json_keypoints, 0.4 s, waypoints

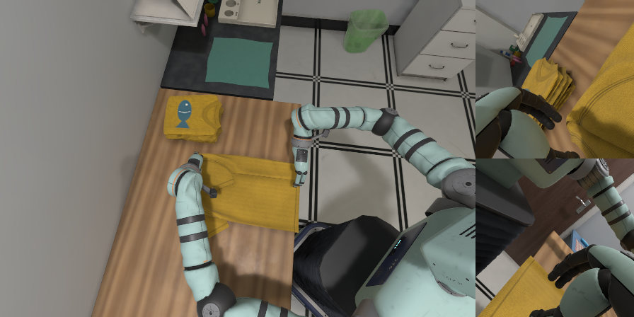R 432 -41 100, -16 21 -96, -59 76 27, 40, tips 13 13 104, 18 65 105, 3 66 105. L 688 183 114, 15 11 -98, -61 80 0, 40, tips 13 -13 104, 18 -65 105, 4 -66 105. Base. Camera 404 269 901, 25 -25 -93, -71 -71 0
{"right": {"points": [452.1, -66.8, 215.4, 449.9, -63.9, 91.8, 414.8, -18.5, 107.8], "thumb": [12.8, 13.5, 104.4], "index": [17.5, 65.5, 105.1], "middle": [3.3, 65.9, 105.0]}, "left": {"points": [670.3, 170.2, 232.3, 669.8, 207.3, 114.3, 706.0, 159.7, 114.4], "thumb": [12.7, -13.2, 104.3], "index": [17.9, -65.4, 105.1], "middle": [3.7, -65.9, 105.1]}, "base": [0.0, 0.0, 0.000]}

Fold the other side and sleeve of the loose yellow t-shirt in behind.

{"right": {"points": [364.5, 47.4, 202.7, 379.2, 27.8, 81.5, 342.5, 75.3, 84.2], "thumb": [13.0, 13.1, 104.4], "index": [17.5, 65.7, 105.1], "middle": [3.4, 65.9, 104.9]}, "left": {"points": [561.7, 278.8, 211.1, 545.8, 304.9, 91.2, 582.4, 257.1, 91.1], "thumb": [12.8, -12.9, 104.4], "index": [17.8, -65.6, 105.1], "middle": [3.7, -65.9, 105.0]}, "base": [-0.1, 0.0, 0.000]}
